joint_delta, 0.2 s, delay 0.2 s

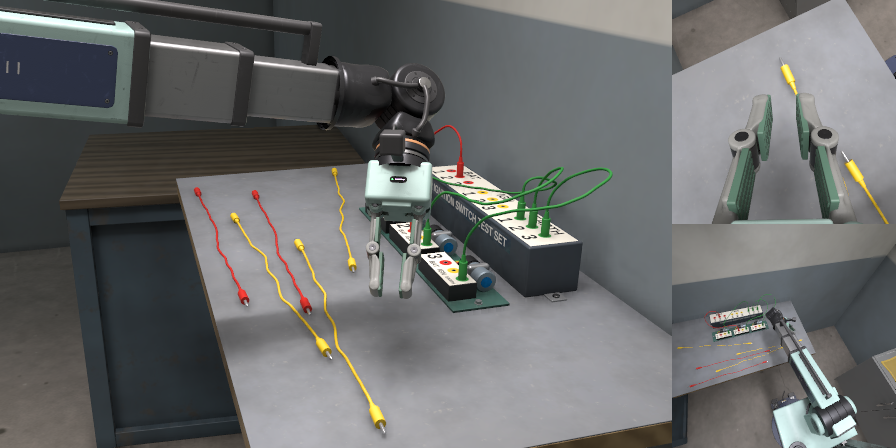R joints -5 80 87 83 -39 -103 -61, 603 -92 126, -29 -64 -71, -91 42 0, 19. Torso joints 703. Base. Camera 343 -805 478, 25 90 -35, 96 -27 0

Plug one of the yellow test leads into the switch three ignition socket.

R477388471472352661446500
